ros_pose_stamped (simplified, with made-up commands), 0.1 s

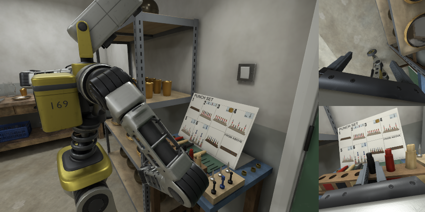R 386 -136 58, 100 6 7, 7 -100 0, 20. L 120 471 144, 0 0 -100, 78 -63 0, 110. Base. Camera -79 -628 482, 54 80 -28, 83 -56 -2
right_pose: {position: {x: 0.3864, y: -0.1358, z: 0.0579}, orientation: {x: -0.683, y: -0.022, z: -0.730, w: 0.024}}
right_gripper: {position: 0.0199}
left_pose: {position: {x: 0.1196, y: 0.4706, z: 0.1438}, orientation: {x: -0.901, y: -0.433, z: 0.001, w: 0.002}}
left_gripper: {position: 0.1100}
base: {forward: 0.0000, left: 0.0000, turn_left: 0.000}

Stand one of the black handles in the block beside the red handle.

right_pose: {position: {x: 0.3864, y: -0.1358, z: 0.0579}, orientation: {x: -0.683, y: -0.022, z: -0.729, w: 0.024}}
right_gripper: {position: 0.0309}
base: {forward: -0.0001, left: 0.0000, turn_left: 0.000}
